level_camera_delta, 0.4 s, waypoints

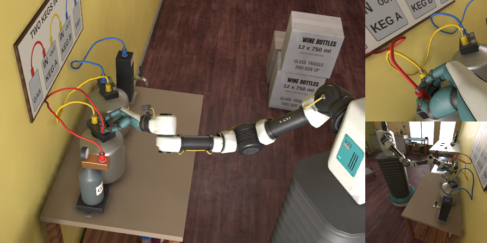R -197 1142 1162, -85 42 -32, -38 -8 92, 13, tips 18 34 123, 24 64 126, 5 61 124, -10 43 56, -22 41 51. Base. Camera 2163, 5 69 73, 100 -7 0

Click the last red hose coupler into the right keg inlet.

R498499496500499499508t501496500i500504500m500504500r500500500l501499501 B500500500
